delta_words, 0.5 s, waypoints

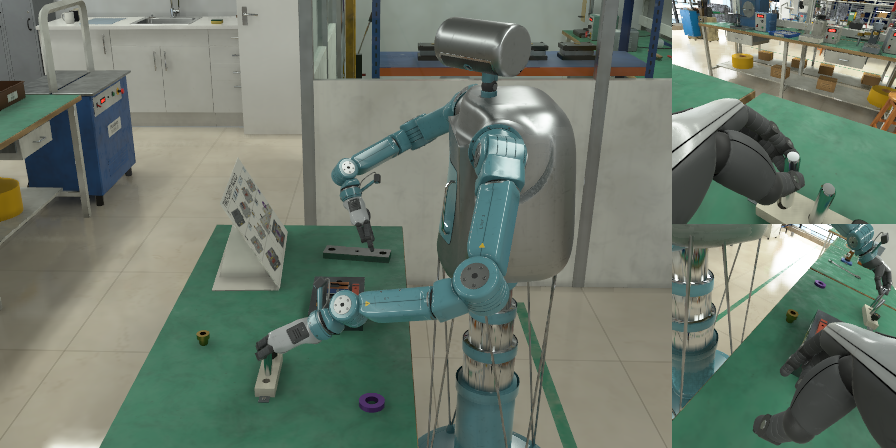R 92 880 2029, 34 94 -1, -6 1 -100, 34, tips 15 13 124, 15 80 126, 6 43 74. L -160 880 1445, -49 69 54, 75 1 66, 9, tips 15 -34 124, 23 -58 125, 6 -58 125. Base. Camera 983, 0 38 93, 100 1 0

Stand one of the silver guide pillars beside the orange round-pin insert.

R right 0 open 1t500500500i500501500m500500500 L right 77 up 41 away 129 cw 5 close 9t502482494i499508497m499509496 B500500500
